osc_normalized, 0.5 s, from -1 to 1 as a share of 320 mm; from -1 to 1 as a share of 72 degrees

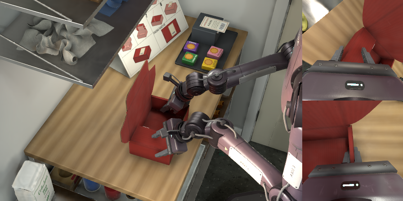R 519 -122 844, 54 -1 -84, -1 -100 1, 9. L 473 95 905, 62 1 -79, 46 -81 35, 57. Base. Camera 206 916 2135, 22 -62 -76, -94 -33 0

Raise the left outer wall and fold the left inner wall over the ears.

[0.000, 0.000, 0.000, 0.000, 0.000, 0.000, 0.86, 0.065, -0.025, -0.038, 0.212, 0.043, -0.283, 0.03, 0.000, 0.000, 0.000]
